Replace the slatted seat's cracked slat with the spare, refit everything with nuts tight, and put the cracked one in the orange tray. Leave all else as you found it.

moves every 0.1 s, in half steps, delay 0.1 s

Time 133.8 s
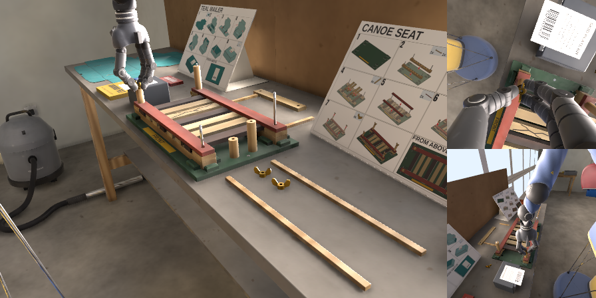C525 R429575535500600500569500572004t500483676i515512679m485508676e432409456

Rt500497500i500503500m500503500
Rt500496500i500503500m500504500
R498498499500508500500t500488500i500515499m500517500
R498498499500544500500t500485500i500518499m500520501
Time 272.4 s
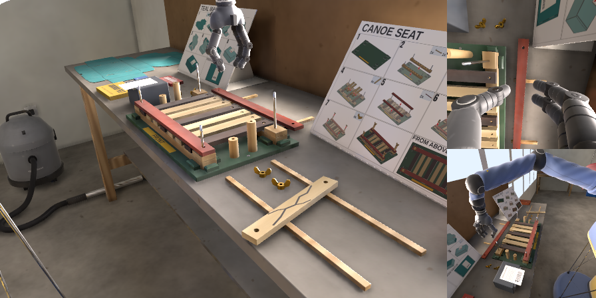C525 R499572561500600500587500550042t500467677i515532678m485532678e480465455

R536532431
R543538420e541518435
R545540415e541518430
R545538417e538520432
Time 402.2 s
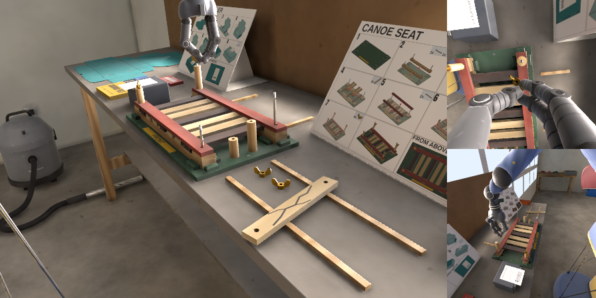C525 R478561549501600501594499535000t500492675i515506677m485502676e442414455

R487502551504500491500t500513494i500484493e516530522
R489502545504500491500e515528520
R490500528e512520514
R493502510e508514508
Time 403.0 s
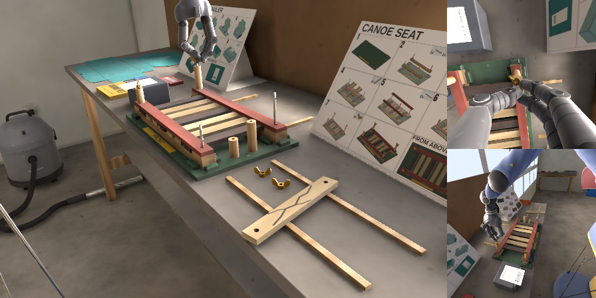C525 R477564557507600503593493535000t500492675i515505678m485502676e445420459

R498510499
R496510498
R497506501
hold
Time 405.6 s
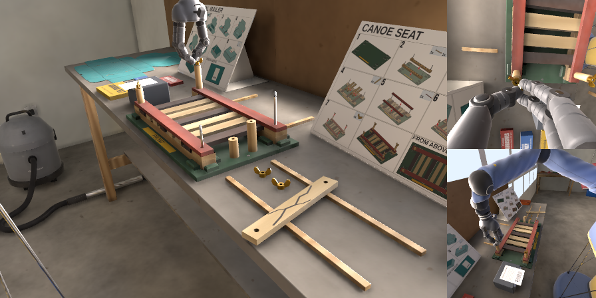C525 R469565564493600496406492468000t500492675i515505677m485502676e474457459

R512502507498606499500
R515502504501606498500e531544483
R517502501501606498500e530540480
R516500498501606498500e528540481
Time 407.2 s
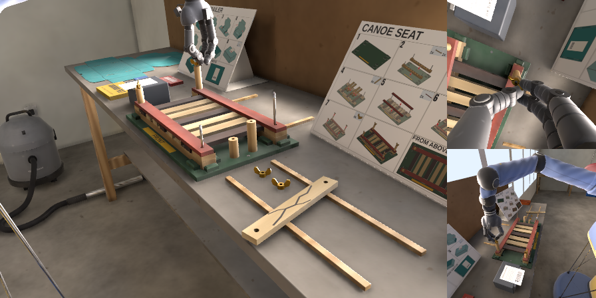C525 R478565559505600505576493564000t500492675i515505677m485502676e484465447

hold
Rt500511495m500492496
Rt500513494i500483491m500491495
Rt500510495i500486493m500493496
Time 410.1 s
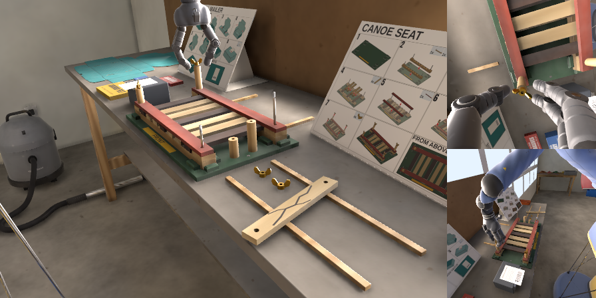C525 R473567560500600500407500463043t500466677i515532678m485532678e455431459

R497498501500470500500
hold
hold
R496498500500458500500t500504500i500496500m500497500e480488511
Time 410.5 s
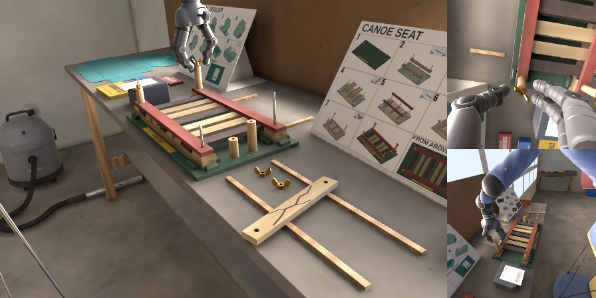C525 R473567560500600499418500443043t500466677i515532678m485532678e454430460

R496498500502412501500t500506500i500495500m500495500
R496496500502392501500t500506500i500495500m500495500e451474522
R498496499500396500500t500506500i500495500m500495500
R498496499500434500500t500506500i500495500m500495500
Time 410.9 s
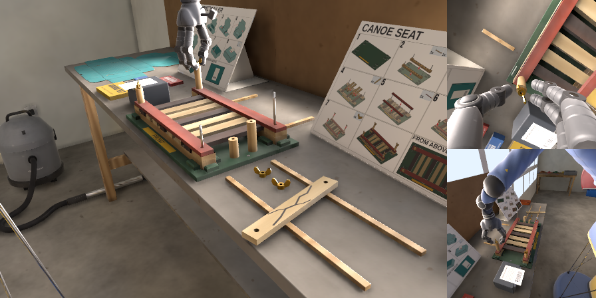C525 R473567560500600500455500411033t500472677i515528678m485528678e447425462

R498498499500474500500t500506500i500495500m500495500
Rt500506500i500495500m500495500
Rt500506500i500495500m500495500
Rt500506500i500495500m500495500
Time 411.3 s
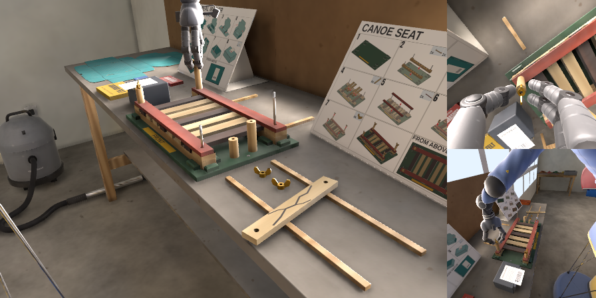C525 R473567560500600499483499401020t500479677i515522678m485522678e443423464

Rt500506500i500495500m500495500
Rt500500499i500495500m500495500
Rt500499499i500495500m500495500
R498498499i500495500m500495500
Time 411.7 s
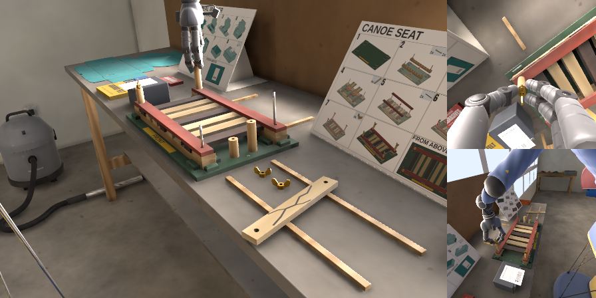C525 R473567560500600499483499402010t500482677i515515678m485515678e443423464

Ri500494500m500495500
Ri500494500m500495500
R497498501500508500500t500501500i500499500m500499500
R497498501500544500500t500508497i500496497m500495497
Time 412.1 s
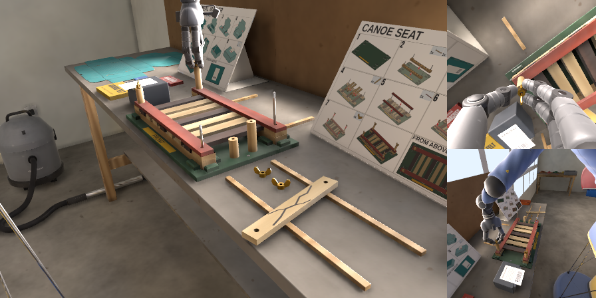C525 R473567560500600499482499402007t500481677i515509679m485511679e443423464

R497498501500584500500t500516494i500491495m500489495
R497498501500606500500t500519492i500488494m500484493e549534486
R497498501499610497500t500517492m500483492
R497496503499612497500t500517492i500489495m500482492e560550487
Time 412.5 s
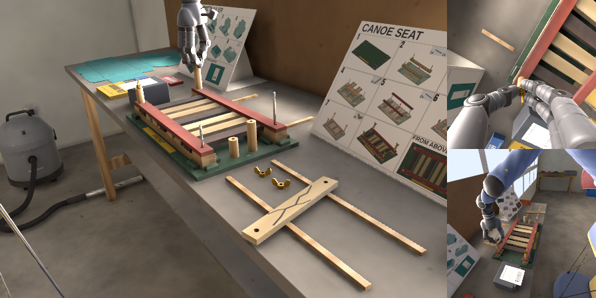C525 R473567560500600500430500429002t500485676i515508677m485512678e452428460

R497496503498610499500e571564483
R497496503500612500500
R497496503498610499500
R497498503498610499500e536546498
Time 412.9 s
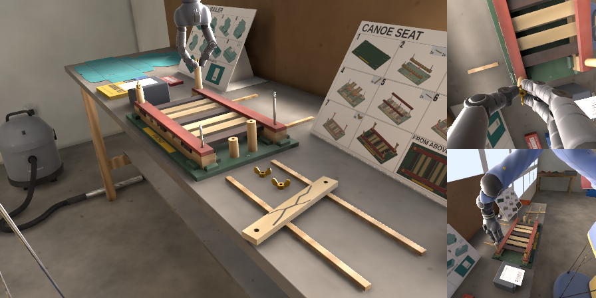C525 R473567560500600500400500501002t500485676i515508677m485512678e465439456

R497496503498610499500
R497496503499610497500
R497498503499610497500e530548500
R497496503501602498500e517528501
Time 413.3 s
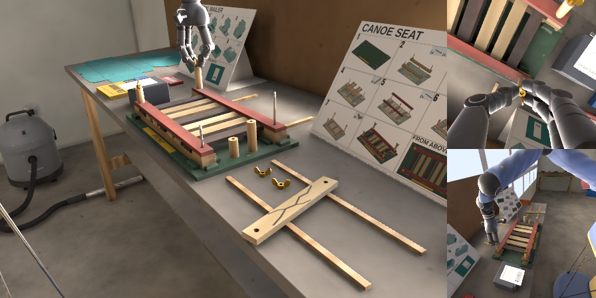C525 R473567560500600499430500572002t500485676i515507677m485512678e472448455

R498496504500594500500
R499498502500592500500e516532503
R499498502500598500500
R497498501499604497500
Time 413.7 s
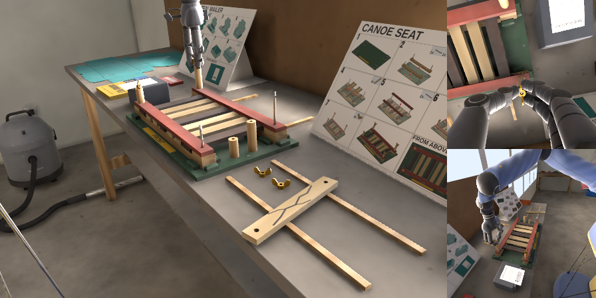C525 R473567560500600500493500600002t500485676i515507677m485513678e475454454

R497498501499606497500i500490496m500481491e518540503
R499498502499604497500
R500498500500606500500e517536501
R500496500500592500500
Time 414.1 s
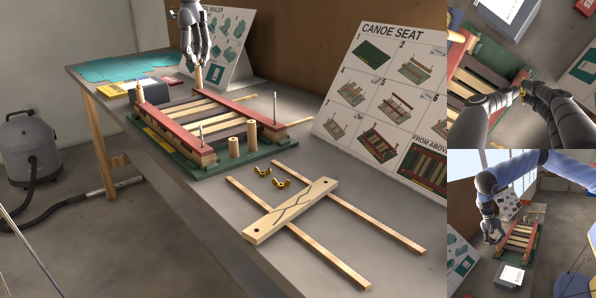C525 R473567560500600499563501578002t500485676i515507677m485512678e479461454

R500498500501556498500
hold
hold
hold
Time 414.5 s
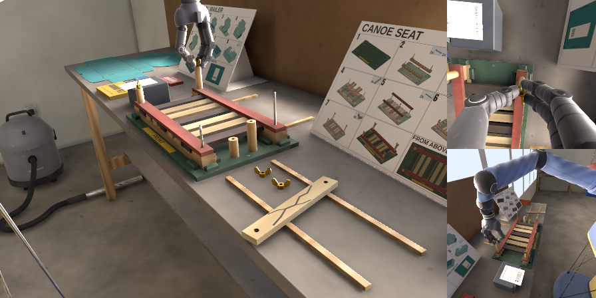C525 R473567560500600500586500552002t500485676i515507677m485512678e481463453

Rt500511496i500494498m500487495e492494508
Rt500503499i500499500m500497499e488484508
Rt500499500i500501500m500501500
Rt500498500i500503500m500502500e491486507
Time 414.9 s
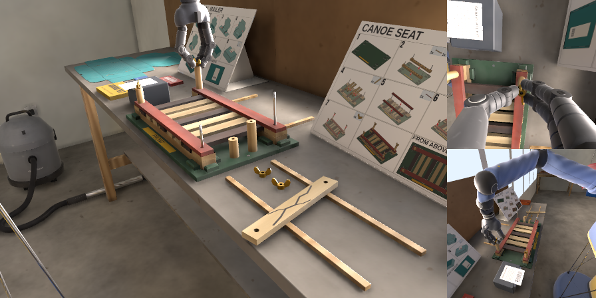C525 R473567560500600500586500552005t500483676i515508678m485513679e479461454

Rt500497499i500504499m500503499
R497498501500492500500t500496500i500508500m500507500
R497498501500458500500t500486500i500518501m500514500
R497496501500420500500t500483500i500520501m500516500e482474507
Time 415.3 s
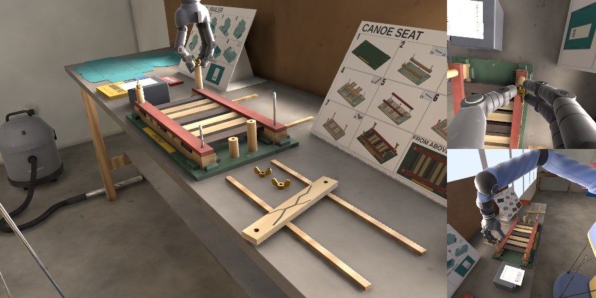C525 R473568560500600500579500561020t500476676i515517677m485520678e478458454

R497496501500400500500t500490500
R496496498500396500500e477466508
R496498498500400500500
R498498499500406500500
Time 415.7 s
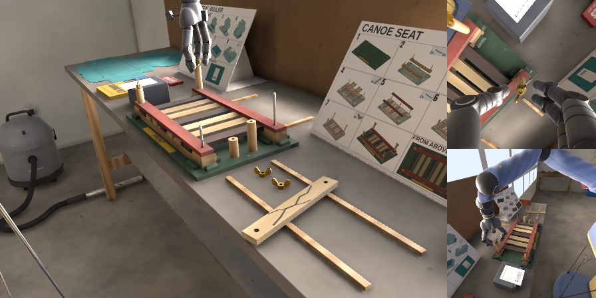C525 R473567560500600499519500598043t500466676i515531678m485532678e473451455

R497498501502408501500
R497498501501402503500
R498498499500396500500
R497496501500390500500e468466514
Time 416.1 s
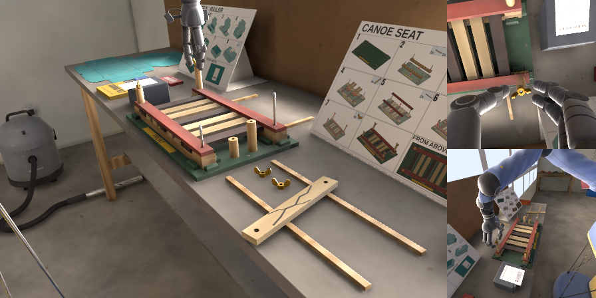C525 R473568560500600500459500591043t500466676i515532678m485532678e471447455

R496496500500390500500
R496498500500392500500e463464515
R497498501502392501500
R498496499501390503500e461466514
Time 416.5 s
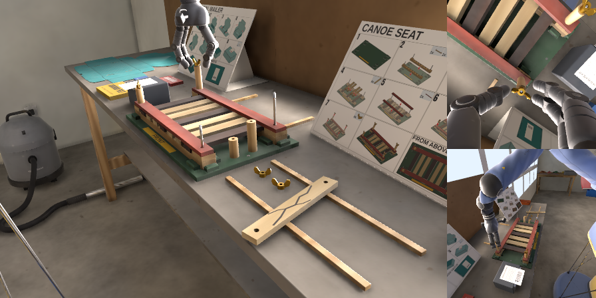C525 R473568560500600499406500535043t500466676i515532678m485532678e464438457

R498498499501390503500
R497496501500390500500
R497498501502390501500e455470520
R497496501502392501500
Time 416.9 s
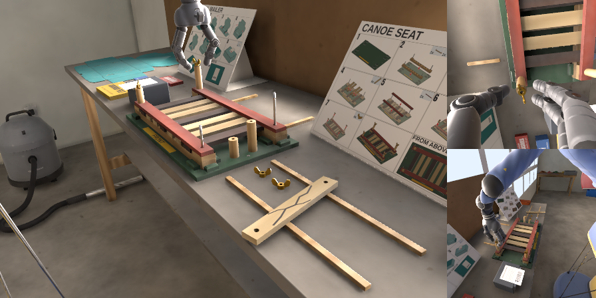C525 R473567560500600499414499449043t500466676i515532678m485532678e452429461

R498496499502392501500
R498498499502392501500
R498498499502394501500e453480523
R498498499502398501500
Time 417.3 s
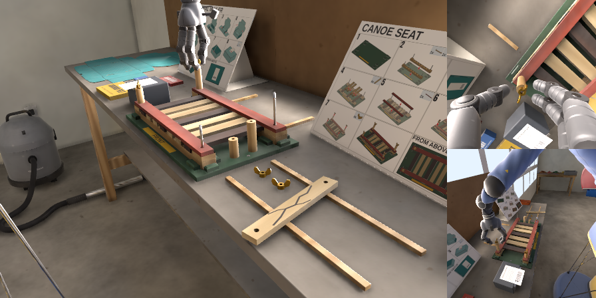C525 R473567560500600499466499406043t500466676i515532678m485532678e445424463

R497496501502400501500e470492520
R497498501502400501500e492502509
R498498499502400501500e502506505
R498498499500402500500e506508502
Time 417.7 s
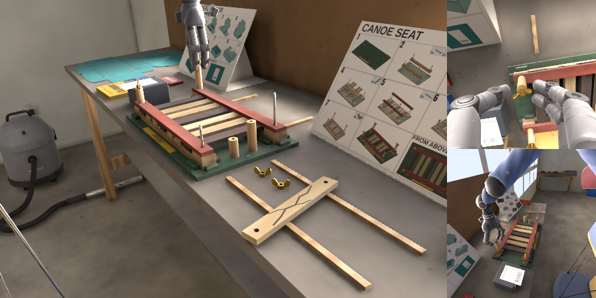C525 R473568560500600500546500411043t500466676i515532678m485532678e437421467

R498496499500400500500e506506502
R498498499500400500500e505506504
R498498499502402501500e505506504
R497498501502422501500e506508502
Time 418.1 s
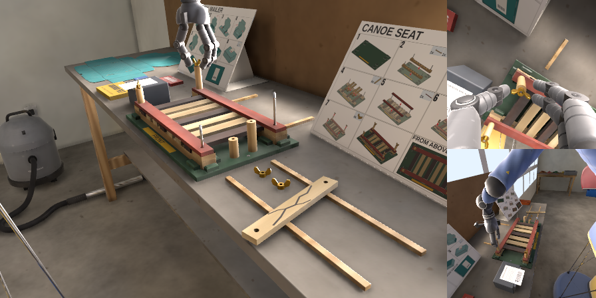C525 R473567560500600499590500455043t500466676i515532678m485532678e437421466

R497498501500460500500
hold
hold
hold
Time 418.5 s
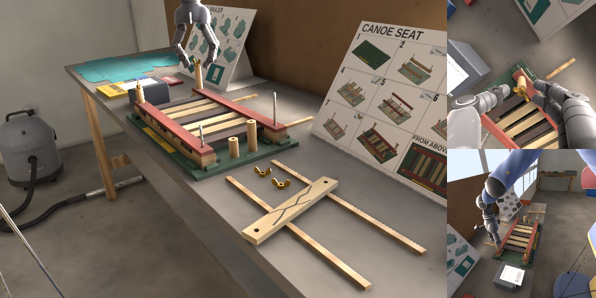C525 R473568560500600500598500481043t500466676i515532678m485532678e437421467

R498496499500460500500t500505500i500496500m500495500e508506501
R498496499500420500500e508506501
R498496499502402501500i500496500m500495500e506506502
R497498501501400503500t500504500i500496500m500495500e503508503
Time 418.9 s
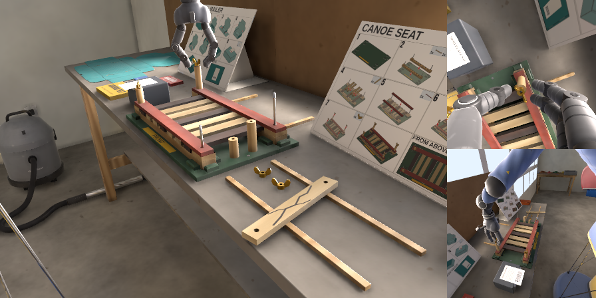C525 R473567560500600500597500526035t500471676i515528678m485528678e438421466

R497496501500424500500t500504500i500496500m500495500e503508503
R498498499500464500500t500504500i500496500m500495500
R496498498t500504500i500496500m500495500
Rt500504500i500496500m500495500
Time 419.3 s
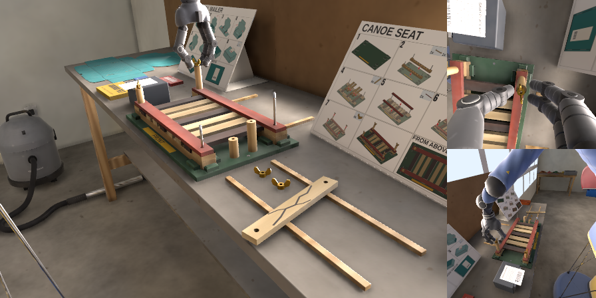C525 R473567560500600500582500557025t500475676i515523678m485522678e438421466

Rt500504500i500496500m500495500
Rt500504500i500496500m500495500
Rt500504500i500496500m500495500
Rt500504500i500496500m500495500
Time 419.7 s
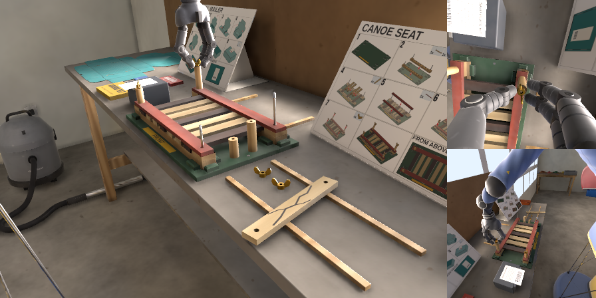C525 R473567560500600500582500557016t500480676i515519678m485517678e438421466

Rt500504500i500496500m500495500
Rt500499500i500496500m500495500
Ri500496500m500498500
Ri500496500m500500499
